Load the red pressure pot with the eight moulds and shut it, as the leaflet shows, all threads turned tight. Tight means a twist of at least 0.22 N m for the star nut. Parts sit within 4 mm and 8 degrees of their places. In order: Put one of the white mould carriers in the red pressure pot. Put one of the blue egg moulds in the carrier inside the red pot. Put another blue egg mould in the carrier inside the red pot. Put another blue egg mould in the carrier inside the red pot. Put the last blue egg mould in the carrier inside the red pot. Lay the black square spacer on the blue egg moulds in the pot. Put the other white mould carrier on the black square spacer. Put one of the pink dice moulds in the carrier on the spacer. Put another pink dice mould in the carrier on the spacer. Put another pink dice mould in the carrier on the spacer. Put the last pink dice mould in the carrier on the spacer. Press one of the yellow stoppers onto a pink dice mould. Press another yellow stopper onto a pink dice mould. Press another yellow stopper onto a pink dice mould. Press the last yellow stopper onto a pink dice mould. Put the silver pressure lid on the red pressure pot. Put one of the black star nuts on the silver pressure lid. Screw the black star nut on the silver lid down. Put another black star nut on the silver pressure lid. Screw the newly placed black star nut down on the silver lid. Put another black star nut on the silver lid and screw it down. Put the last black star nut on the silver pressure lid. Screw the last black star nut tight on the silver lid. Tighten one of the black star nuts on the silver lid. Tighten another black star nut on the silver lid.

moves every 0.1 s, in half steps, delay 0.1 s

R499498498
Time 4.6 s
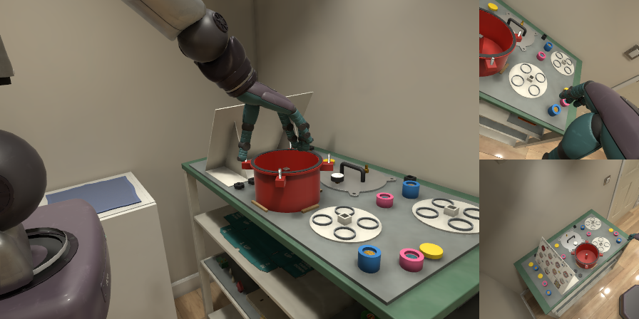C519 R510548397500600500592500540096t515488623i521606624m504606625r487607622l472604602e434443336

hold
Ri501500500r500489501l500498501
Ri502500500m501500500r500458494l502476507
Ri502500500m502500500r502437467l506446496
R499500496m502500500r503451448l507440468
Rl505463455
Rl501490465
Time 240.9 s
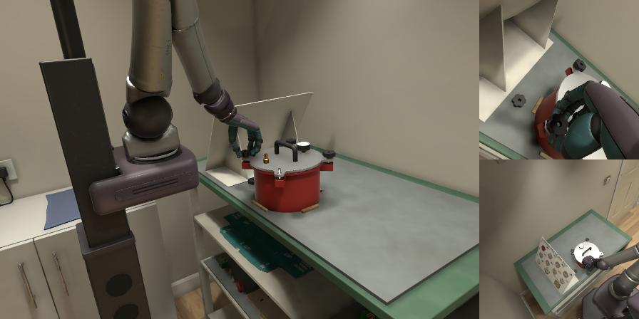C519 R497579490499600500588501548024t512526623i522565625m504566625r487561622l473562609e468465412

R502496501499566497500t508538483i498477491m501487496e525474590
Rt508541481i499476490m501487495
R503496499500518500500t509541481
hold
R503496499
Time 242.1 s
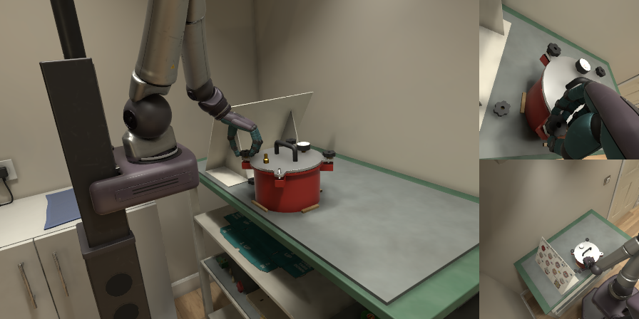C519 R497579490501600500600499509031t512522624i524568625m504569625r487564622l473566609e473461427

R498500499499486502500t503493500i498508500m500507500r500512500l500512500
R498500499499450502500t502498500r500506500
R497500497499416502500i498500500l500503500
R497500497502392501500t500502501
R495498496503390499500
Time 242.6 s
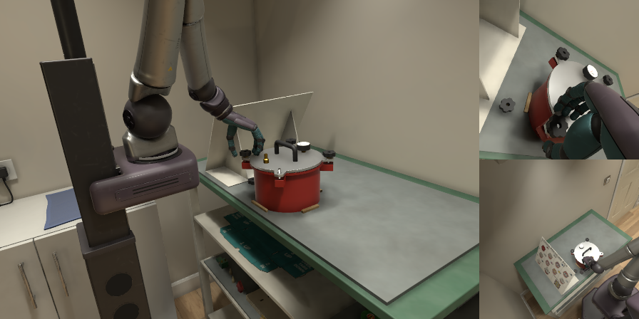C519 R497579491499600499596501529047t515515624i522577625m504577625r487578622l472579609e471463419

R496498499503408499500
R498498499503430499500
R499498502503446499500
R502498501503454499500e434422642
R504496501503456497500
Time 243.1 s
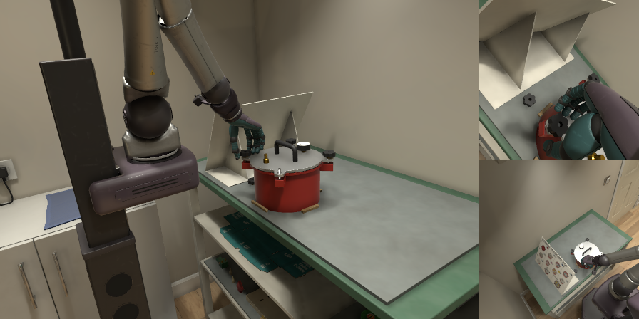C519 R496579490499600499562501578046t515516625i521577625m504577625r487578622l472579609e459462412

R502494501503446499500
R498496499502424501500
R497498497500402500500
R496500494499386502500
R497502491497378501500
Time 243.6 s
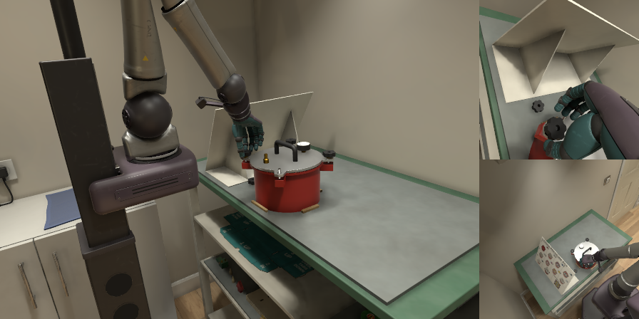C519 R497578491501600501523499597046t515516625i521577625m504577625r487578622l472579609e456454431

R497502491497374501500
R499502491497388501500
R498502493497424501500
hold
hold
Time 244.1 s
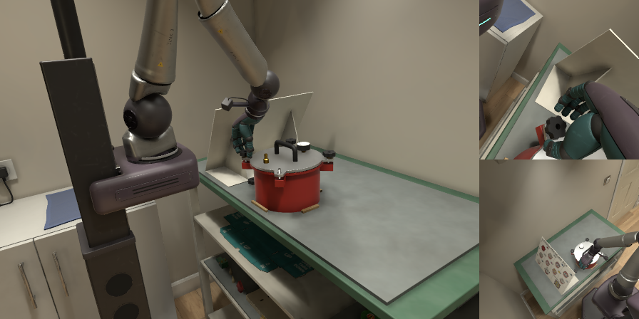C519 R496579490500600500445500584046t515516625i521577625m504577625r487578622l472579609e474460429

hold
hold
R502500501t500504500i500497501m500496500r500496500l500497500
R503500503500502500500t500506500i500496501m500495500r500495500l500496500
R501502503500504500500i500495500m500495500r500495500l500496500
